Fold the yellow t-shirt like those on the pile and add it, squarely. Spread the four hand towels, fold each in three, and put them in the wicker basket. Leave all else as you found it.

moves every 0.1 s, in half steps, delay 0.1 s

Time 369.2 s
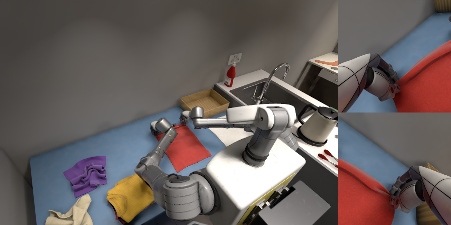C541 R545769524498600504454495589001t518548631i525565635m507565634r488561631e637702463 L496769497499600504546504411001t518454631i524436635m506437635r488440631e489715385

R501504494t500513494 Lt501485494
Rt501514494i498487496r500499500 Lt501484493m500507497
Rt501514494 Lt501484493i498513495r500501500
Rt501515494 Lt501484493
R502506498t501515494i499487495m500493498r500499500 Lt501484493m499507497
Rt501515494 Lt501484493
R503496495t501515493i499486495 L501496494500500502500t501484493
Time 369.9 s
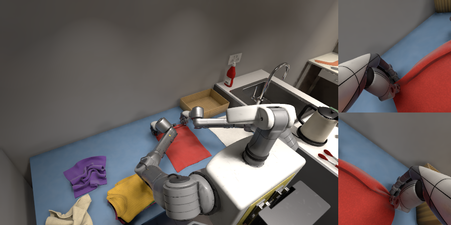C541 R545768524498600504454496589000t518548631i524564635m506564635r488560631e637702463 L496769497499600504546504411001t518454631i524437635m506437635r488442631e489715385

R503482491502500500500t501516493 L501482492t501484493
R504470489504500501500t501516493m500493497r500499500 L502468488502500502500t501484493
R507460483505500503500t500512495m500495498 L505460483507500503500t501484493
R510460476505500503500t500510495i498490496m500497499r500498500 L510460476507500503500t501484493
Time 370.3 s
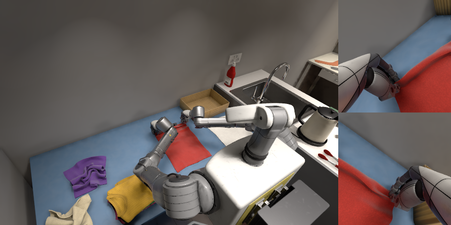C541 R545765523497600506454494589000t519553629i525560634m506558633r488559631e639701463 L496765495497600505546506411000t518454631i524437635m506438634r488442631e488716384

R513464470507500503500t497487505i500503501m500504502r500500501 L516464471507500503500t501484493
R510478476t498490505i499499501m500501502r500497500 L510478476t501484493
Rt498493505i499497501m500499502 Lt501484493
Rt500500502 L500498498t501484493
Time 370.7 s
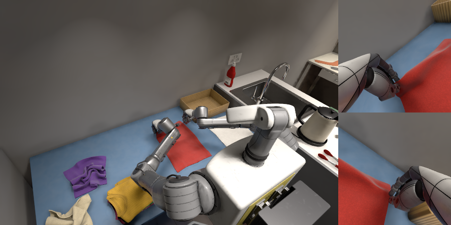C541 R548759518495599509454490588000t517544634i525560636m506559635r488556631e646700462 L498759491495599509546510412000t518454631i524437635m506438634r488442631e485718379

Ri500495500m500496500 Lt501484493
Rt501509497i499495498m500498499 Lt501484493
R499496496t502518493i498489496m500495498 Lt501484493
Rt503524490i497487494m500494497 Lt501484493
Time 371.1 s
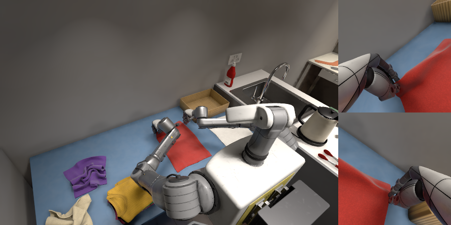C541 R548759519496600509454490588000t518547634i525557635m506556635r488555631e645700462 L498759491495600509546510412000t518454631i524437635m506438634r488442631e485718379

R496498501500498500500t502519492i498489495m500496498r500501500 Lt501484493
R492498503498496500500t501509496i499493497m500498499 Lt501484493
R487498506498492498500t499496500i500500499m500504501r500504500 Lt501484493
R481498509495490497500t498491501i500503500m500506501r500505500 Lt501484493
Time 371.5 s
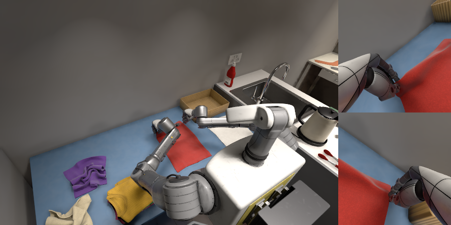C541 R546759520496600508452491587000t518548634i525558635m506555634r488557631e644699463 L498759491495600509546510412000t518454631i524437635m506438634r488442631e485718379

R480498511495490497500t499493501i500502500m500505501r500504500 Lt501484493
R480500511498490498500i500502500 Lt501484493
R481500511498490498500t499497500i500502500m500503500r500503500 Lt501484493
R483500511498490498500t499497500i500503500 Lt501484493
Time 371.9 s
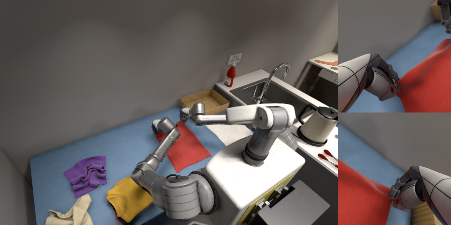C541 R543759522497600505446494584003t517541635i525560635m506560635r488561631e641698464 L498759491495600509546510412000t518454631i524437635m506438634r488442631e485718379

R485500508498490500500i500503500m500503500r500503500 Lt501484493
R487502506498492500500t499495500i500506500m500505500r500505500 Lt501484493
R489504506500494500500t499492500i500508500m500508500r500508500 Lt501484493
R491504506500494500500t498490500i500510500m500510500r500510500 Lt501484493
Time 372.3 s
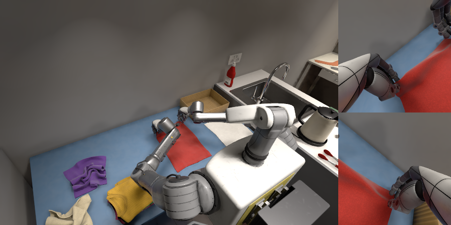C541 R540760524498600503440496580012t516537635i525565635m506565635r488566631e637696466 L498759491495600509546510412000t518454631i524437635m506438634r488442631e485718379

R492514503500494500500t498489499i500511500m500511500r500511500 Lt501484493
R494524503500494500500t498489499i500510500m500511500r500510500 Lt501484493
R494530501i500507500 Lt501484493
R496526499502498500500t499496500 Lt501484493
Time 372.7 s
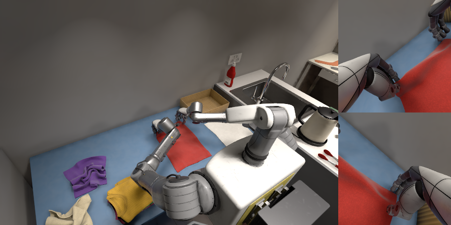C541 R538764526498600502437497578038t514524634i525578635m506578635r488579631e634697466 L498759491495600509546510412000t518454631i524437635m506438634r488442631e485718379

R498516498502498500500m500501500 Lt501484493
Rr500501500 Lt501484493
Lt501484493
Lt501484493
Lt501484493
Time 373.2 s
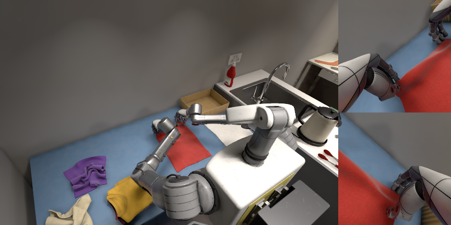C541 R538768526498600503436496577043t514521634i525580635m506581635r488581631e633699465 L498759491495600509546510412000t518454631i524437635m506438634r488442631e485718379

R499498496 Lt501484493
R499500496 Lt501484493
Lt501484493
R500500498 Lt501484493
R500502498 Lt501484493
Lt501484493
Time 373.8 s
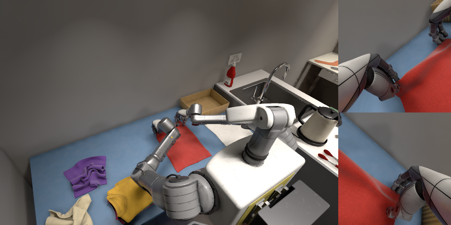C541 R538768526498600503436496577043t514521634i525580635m506581635r488581631e633699465 L498759491495600509546510412000t518454631i524437635m506438634r488442631e485718379

Rt500501500r500497500 Lt501484493
R500502498t501510498i500495499m500497499r500494500 Lt501484493
Rt501519496i499490498m500495499 Lt501484493
R499502496t502523495i499488498m500493499 Lt501484493
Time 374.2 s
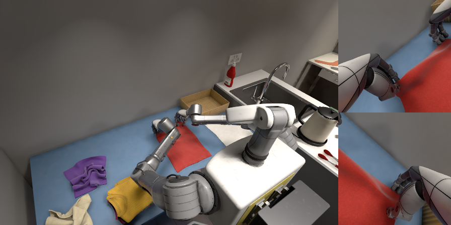C541 R538769526498600503436496577041t514523634i525579635m506580635r488578631e632699465 L498759491495600509546510412000t518454631i524437635m506438634r488442631e485718379

R500502498t501516496r500498500 Lt501484493
R500502498500500500500t499505500i500496500m500496500r500496500 Lt501484493
Rt498497502i500500501r500495500 Lt501484493
Rt498494503r500495500 Lt501484493
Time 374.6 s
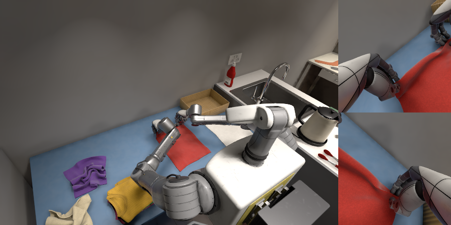C541 R537769526498600503436496577012t518542630i524568634m506573634r488573631e632699465 L498759491495600509546510412000t518454631i524437635m506438634r488442631e485718379

R502502498t498494502m500499501r500496500 Lt501484493
R502504498t498494502i501501501m500499501r500497500 Lt501484493
Lt501484493
Rt499494502r500498500 Lt501484493
Rt499494501i500502500r500500501 Lt501484493
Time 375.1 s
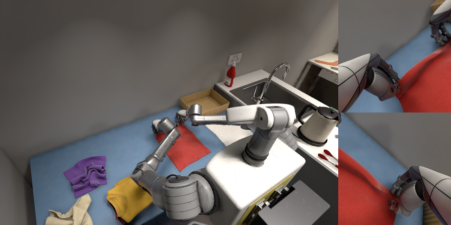C541 R537769526497600503436496577017t517537632i525569635m506572635r488567631e632699465 L498759491495600509546510412000t518454631i524437635m506438634r488442631e485718380

Rt498491501i500504500m500502500r500504501 Lt501484493
Rt498489502i500507501m500504501r500509500 Lt501484493
Rt498489502m500505501r500509500 Lt501484493
Rt498489502i500505501m500505501 Lt501484493
R501506496t498489501i500504500r500502500 Lt501484493
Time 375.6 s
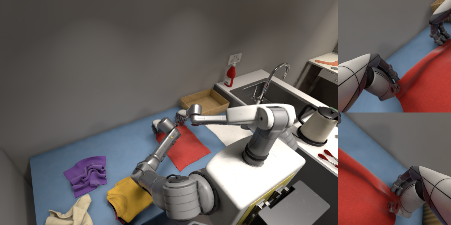C541 R537769526497600503436496577026t516532633i525574635m506575635r488576632e632699465 L498759491495600509546510412000t518454631i524437635m506438634r488442631e485718380

R501506496t498489501m500503500 Lt501484493
Rt498492502m500501500r500499500 Lt501484493
R501504496t499497501i501500500r500497500 Lt501484493
Rt500508499i500495499m500497499r500495500 Lt501484493
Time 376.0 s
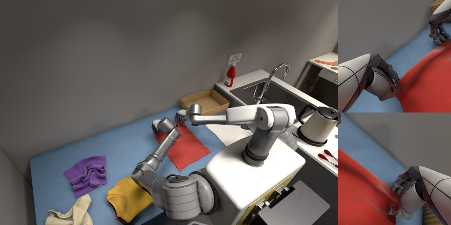C541 R537769526498600503436496577033t515528634i525577635m506577635r488576632e632699465 L498759491495600509546510412000t518454631i524437635m506438634r488442631e485718380

R501504496t501517496i499489498m500494499 Lt501484493
Rt502524493i499486497m500492498 Lt501484493
Rt501520493i499489497m500493498r500498500 Lt501484493
Rt500511496i499492498m500494499r500497500 Lt501484493
